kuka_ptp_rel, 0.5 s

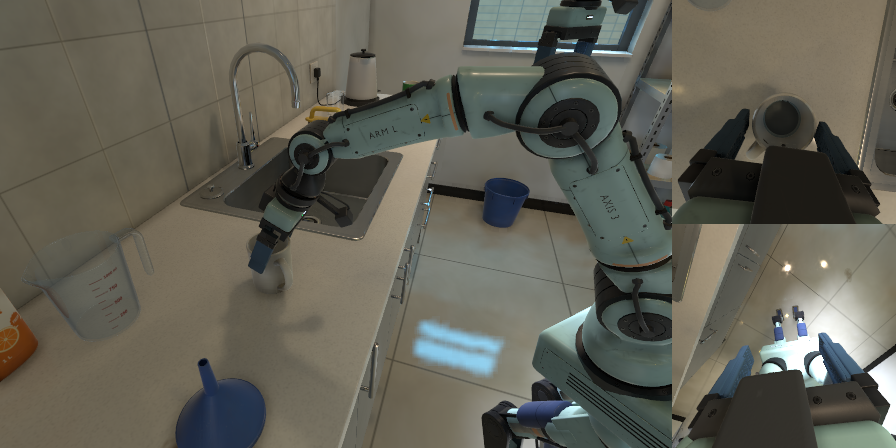R joints -64 24 -26 54 -10 111 34, 297 2 327, 0 0 -100, 0 -100 0, 94. L joints 36 11 -9 83 -8 42 1, 326 607 86, 30 30 -91, 70 -71 0, 94. Torso joints 302. Camera -193 726 481, 75 -36 -55, -43 -90 0

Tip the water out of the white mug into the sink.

L: PTP_REL {A1 0.29, A2 1.35, A3 -0.07, A4 -0.56, A5 0.45, A6 -0.82, A7 -0.35}
